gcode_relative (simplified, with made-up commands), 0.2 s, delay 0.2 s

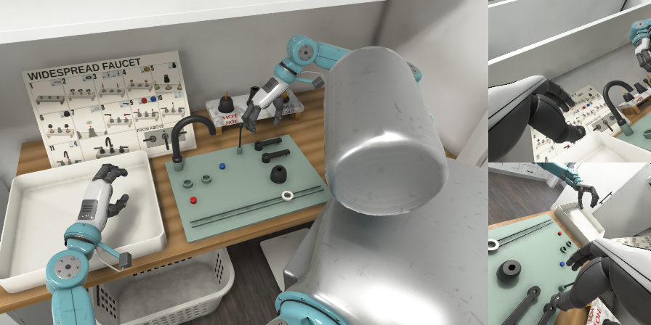R 454 -280 143, 1 -1 -100, 46 89 -1, 60, tips 15 9 125, 21 84 125, 4 84 125. L 588 109 148, 35 -78 -52, -37 39 -84, 40, tips 15 -19 124, 21 -75 125, 4 -74 125. Base. Camera 81 375 709, 40 -60 -69, -82 -57 2

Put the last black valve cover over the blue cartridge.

T1 G91 G1 X-28.1 Y12.7 Z-24.7 A0.1 B0.0 C7.0 S60.2
T2 G91 G1 X0.0 Y0.0 Z0.0 A0.0 B0.0 C0.0 S40.4
